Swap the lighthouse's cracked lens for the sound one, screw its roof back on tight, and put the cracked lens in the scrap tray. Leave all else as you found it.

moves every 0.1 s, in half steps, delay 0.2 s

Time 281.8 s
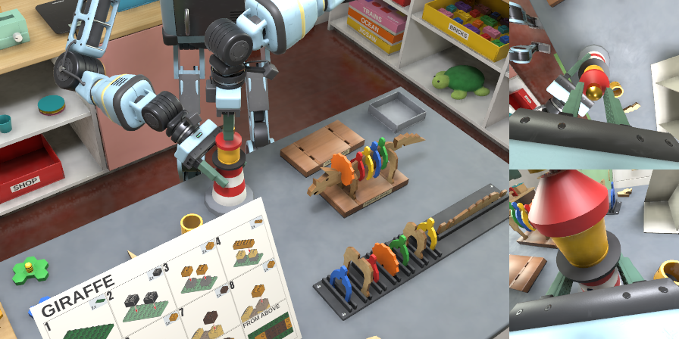C544 R498743500576543451446501416063e398730577 L493713503498600500502500400034e553648552

hold
hold
L498498501
L498496501500500500466
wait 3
L500500500500506500500
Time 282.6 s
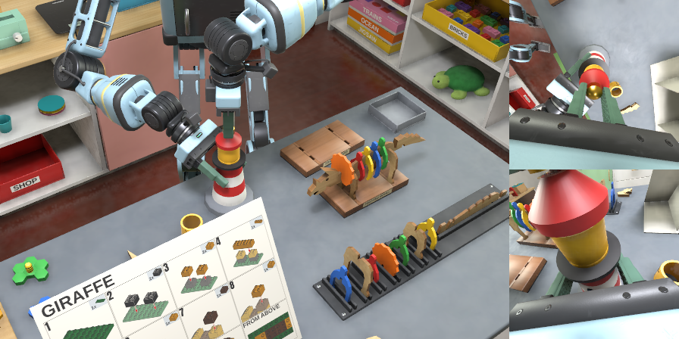C544 R498743500576543451446501416063e398730576 L493712503498600500503500400025e553648552

L500500500500542500500
L500500500500582500500
L500500500500600500500
L500500500500604500500
L499502498500604500500
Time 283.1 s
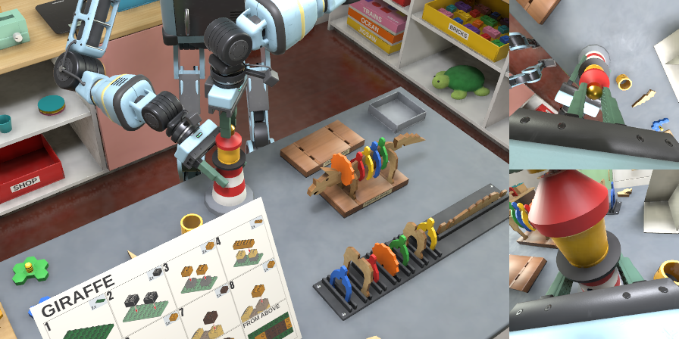C544 R498743500576543451446501416063e398730577 L493712503498600500454499411025e553650552

L499502498500604500500
L499502498498602501500e502504499
L499502498498604501500
L497502499498604501500
L497502499498604501500
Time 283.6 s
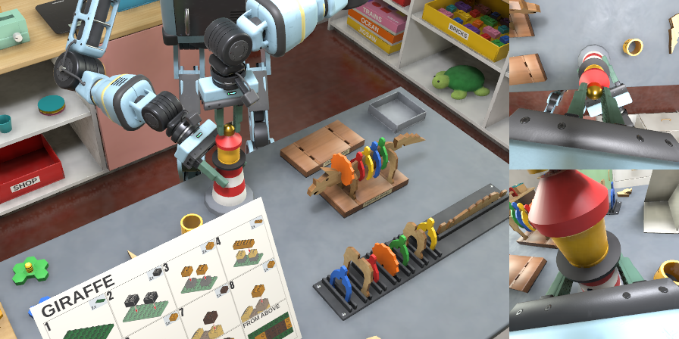C544 R498743500576543451446501416063e398730577 L493712503499600501401499489025e554652551

L497502499499604503500
L497502499499604503500
L497502499498604501500
L497502499500602500500
L496502499501604502500
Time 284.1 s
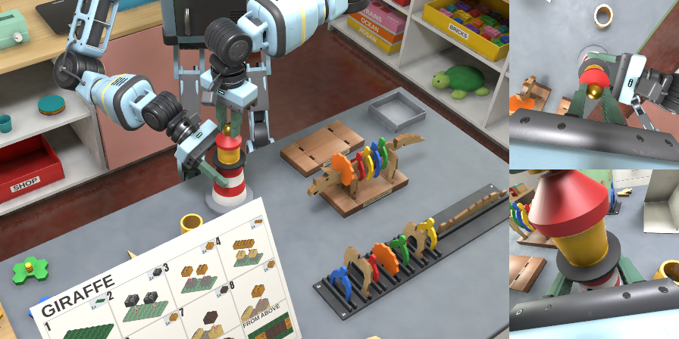C544 R498743500576543451446501416063e398730577 L494712503499600500435499576024e554654551

L496502499499604503500
L496502501499604503500
L496502501498604501500
L496502499500604500500
L496502501500604500500
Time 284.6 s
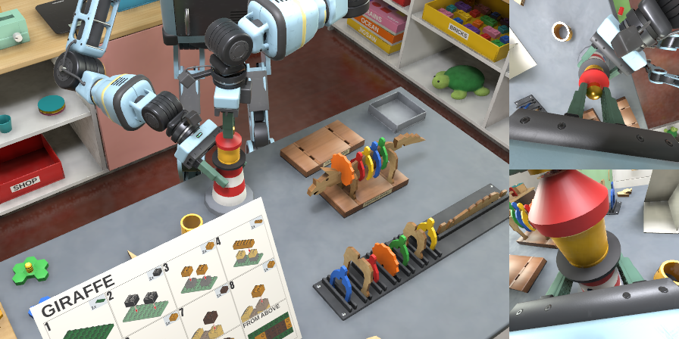C544 R498743500576543451446501416063e398730577 L494712503498600500526500596024e555657551

L496502501499604503500e499500498
L496502501499604503500
L496502501500604500500
L496502501500604500500
L496502501499604503500
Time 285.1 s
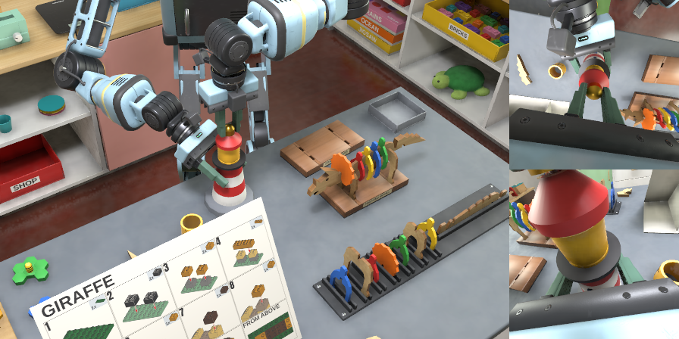C544 R498743500576543451446501416063e398730577 L494712503499600500595501532024e555657551

L496502501499604503500
L496502501500604500500
L496502501500596500510
L498502501500560500509
L498502501500522500500
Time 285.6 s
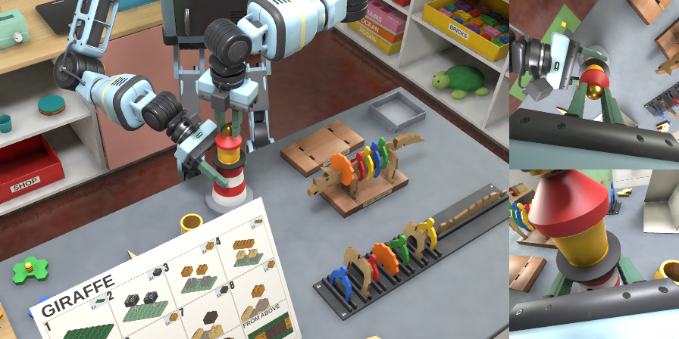C544 R498743500576543451446501416063e398730577 L493713503499600500581501441028e554659551

L500500500
L500500500500492500500
L500500500500452500500
L500500500500412500500
L500500500500394500500
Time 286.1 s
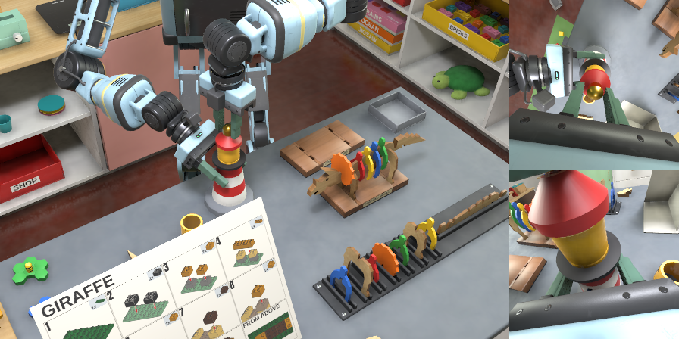C544 R498743500576543451446501416063e398730577 L493713503499600500584501446033e554659551

L500500500500390500500e503488503
L500498500500388500500
L500498500500388500500
L500502500501388502500
L500500500501388502500
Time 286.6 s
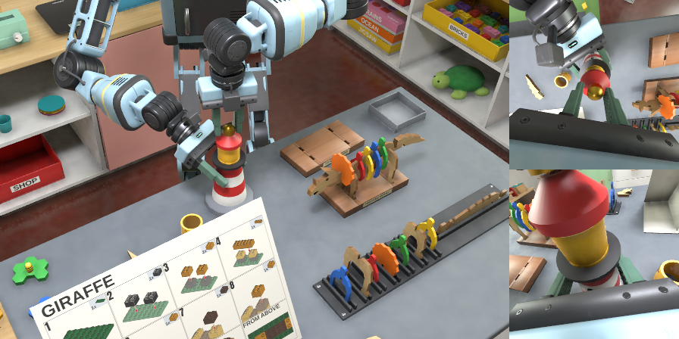C544 R498743500576543451446501416063e398730577 L493713503499600500590501544033e554657551

L502500499502390499500
L500500500502390499500
L500500500500388500500
L500500500500388500500
L500500500500390500500e498488501
